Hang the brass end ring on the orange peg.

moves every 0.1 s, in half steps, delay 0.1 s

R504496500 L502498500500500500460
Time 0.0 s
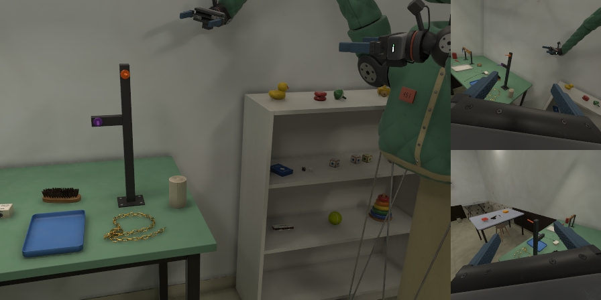C520 R471528661456507411411481542110e569442647 L574529511425507565565497576110e670617410

L492506503500500500460
L473520507498500498460
R502498500 L450536513
L434546517498498498500
L425556520496498496500
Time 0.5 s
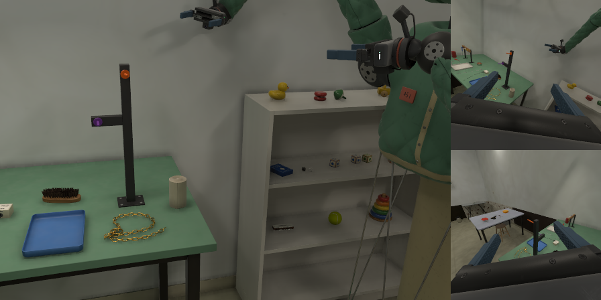C520 R471528660456507411411481542110e569442647 L564536513425509565565496576110e664621413

L419560519496496496500
L417562519496496496460
L419562519494498495460
L417566519494498495477
L417566519496498496500
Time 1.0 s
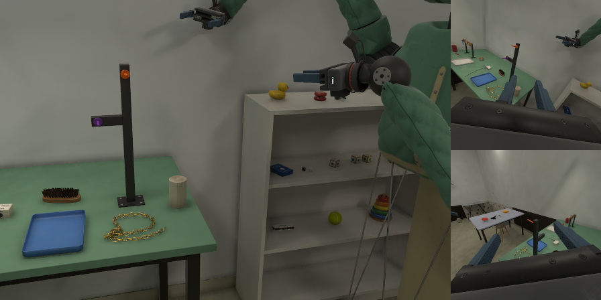C520 R471528661456507411411481542110e569442647 L543551518424514564564497577034e655628420

L417566519496496496500
L415564519497496494500
L417564519495498493500
L419564519494498495500
L420566517496496496500
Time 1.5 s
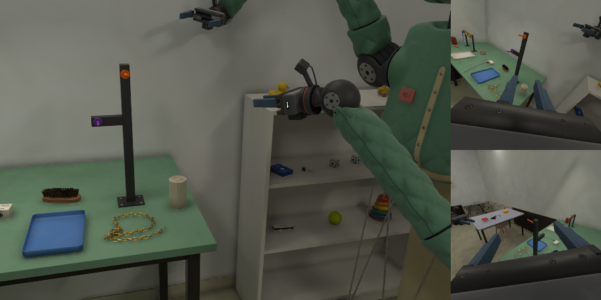C520 R471528661456507411411481542110e569442647 L518571524424521561562497578034e641636432

L417566519496496496500
L420566517495496493500
L420564517495496493500
L422564517496498496500
L419566519496498496500
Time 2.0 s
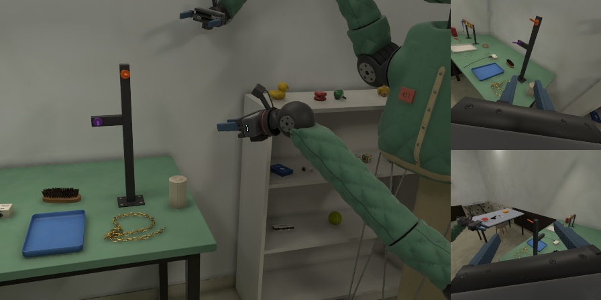C520 R471528661456507411411481542110e569442647 L498588529424526559560496580034e633639440

L420566517495496493500
L419566519495496493500
L424564518495496493500
L423568520495496493500
L421568519495496493500
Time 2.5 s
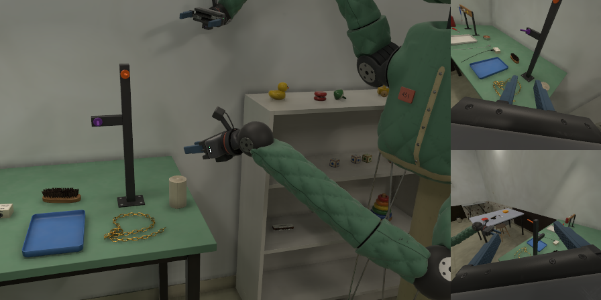C520 R471528661456507411411481542110e570442646 L474608535424534556558497581034e619641453

L423568520495496493500
L424566518495496493500
L424570518493496493500
L426570518493496493500
L427572520493496491500
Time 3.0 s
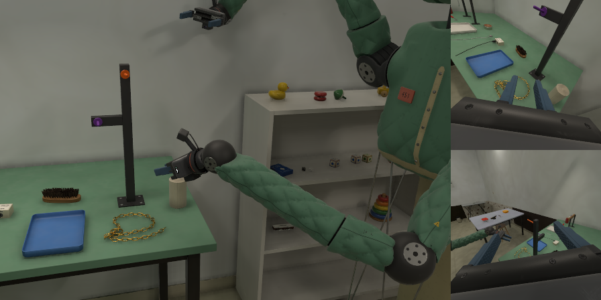C520 R471528661456507411411481542110e570442646 L453628541425542551556498583034e606640465

L427572520493496491500
L429574520493494491500
L431576520493494491500
L431576520491494489500
L435578519491494489500
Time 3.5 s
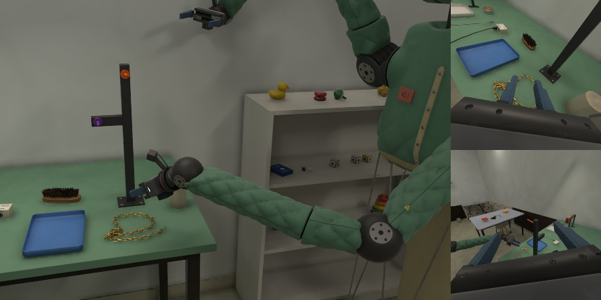C520 R471528661456507411411481542110e570442646 L433649547428552546553498585034e593635481

L443576520491494489500
L454568517491494489500
L468554515491494491500
L483530506495496493500
L496510502
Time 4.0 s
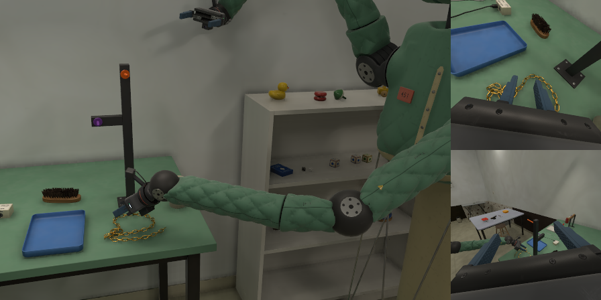C520 R471528661456507411411481542110e570442646 L422665552431561539549500587034e584629494

hold
hold
hold
hold
hold
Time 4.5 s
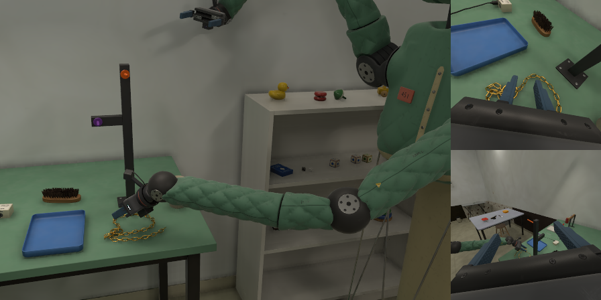C520 R471528661456507411411481542110e570442646 L422666552431561539549500587034e582628496

L504492500
R504496498 L506490499
hold
hold
L502496500
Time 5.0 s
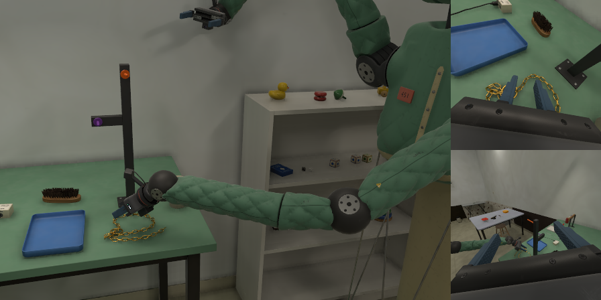C520 R471528661456507411411481542110e570442646 L422666552431561539549500587034e583628496

hold
L495502506
L485510512
L478518518
L480526516498500500500
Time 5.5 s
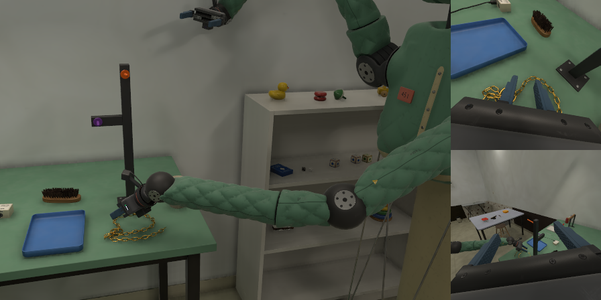C520 R471528661456507411411481542110e570442646 L418669554431561539549499587034e580626501

L487528513
L493526507
L500520500
L504512500
L504504498
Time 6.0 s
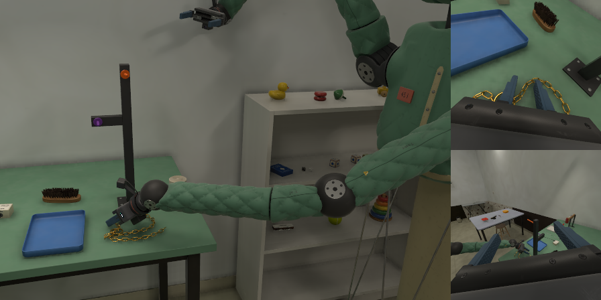C520 R471528661456507411411481542110e570441646 L415676556432562539549500587034e577624508

R504496498
hold
hold
L506496499500498500466
hold
hold
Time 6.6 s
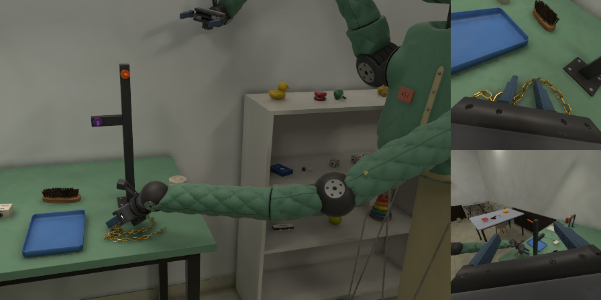C520 R471528661456507411411481542110e570442646 L415676556431562538549500587034e577624509

L504496500
hold
hold
L506488499
L509468495500500502500
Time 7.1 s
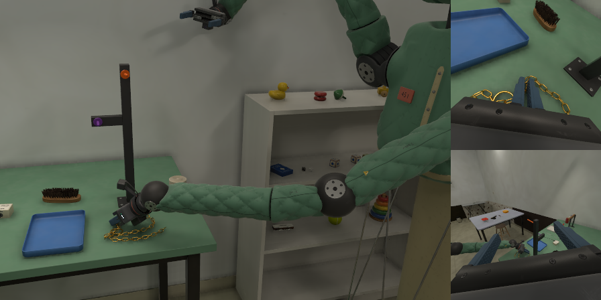C520 R471528661456507411411481542110e570442646 L415676556431562538548500587007e577624508

L519446492500498502500
L534434484
L551438476502496502500
L566458469502496502500
L572490472502496500500e548546453
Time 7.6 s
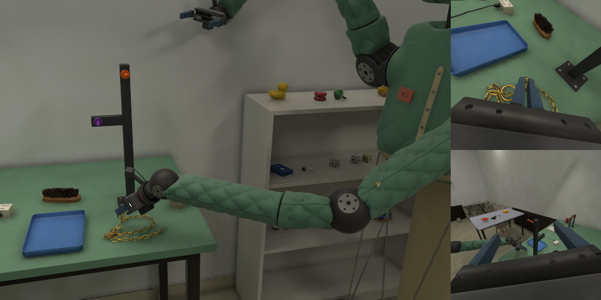C520 R471528661456507411411481542110e570441646 L423664552429561536546501589007e582628495

L571520476502496500500
L560538487502496500500
L543542493
L526532499500498502500
L514516500
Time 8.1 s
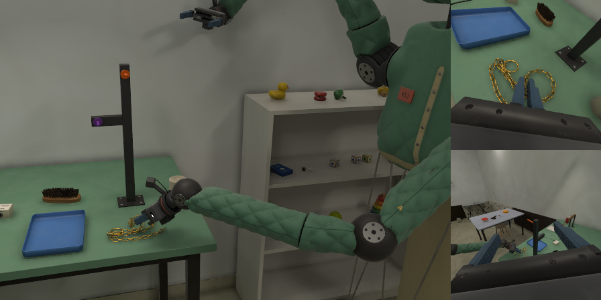C520 R471528661456507411411481542110e570442646 L437671547428561534543500590007e596640484

hold
hold
hold
L504496500500500500514
hold
hold
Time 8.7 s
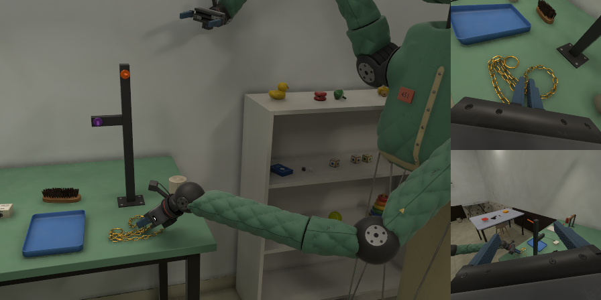C520 R471528661456507411411481542110e570442646 L438673547428560534543501590007e597642484

hold
L498488498500498500500
L488468497500494500500
L477458493502492500500
L461470490502490498500
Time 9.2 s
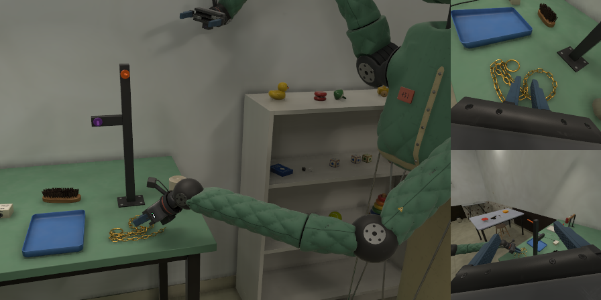C520 R471528661456507411411481542110e570442646 L435668547427560531539500592021e595640485

L459488489500492498500
L477496493
L496496498500498502500
hold
L504494498
